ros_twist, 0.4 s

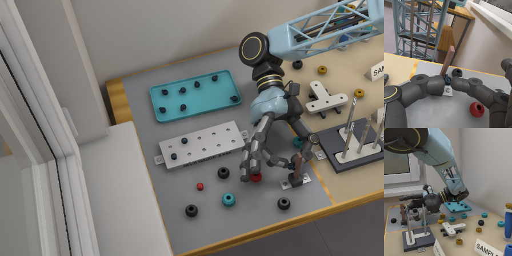R 499 206 832, -95 3 -32, -5 97 25, 7, tips 0 -17 158, 30 95 176, 0 14 161, -30 95 176. Base. Camera -47 462 1715, 62 -6 -78, -19 -98 -8

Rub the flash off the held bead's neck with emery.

twist: {linear: {x: 0.005, y: 0.003, z: 0.054}, angular: {x: 0.00, y: 0.01, z: 0.00}}
gripper: {position: 0.000}
thumb: {thumb_x: 0.000, thumb_y: 0.000, thumb_z: 0.000}
index: {index_x: 0.000, index_y: 0.000, index_z: 0.000}
middle: {middle_x: 0.000, middle_y: 0.000, middle_z: 0.000}
ring: {ring_x: 0.000, ring_y: 0.000, ring_z: 0.000}
cmd_vel: {linear: {x: 0.000, y: 0.000}, angular: {z: 0.000}}
